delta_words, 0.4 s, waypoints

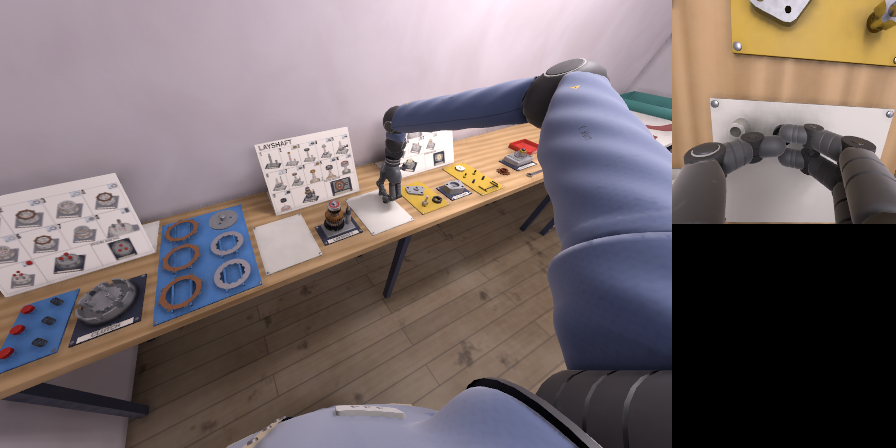R 230 652 812, 1 100 -4, 43 -4 -90, 0, tips 0 -10 156, 15 4 158, -15 4 158. Camera 1478, 0 71 70, 100 0 0

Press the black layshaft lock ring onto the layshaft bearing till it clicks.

R up 7 near 1 open 35t500481505i500524502m500523502
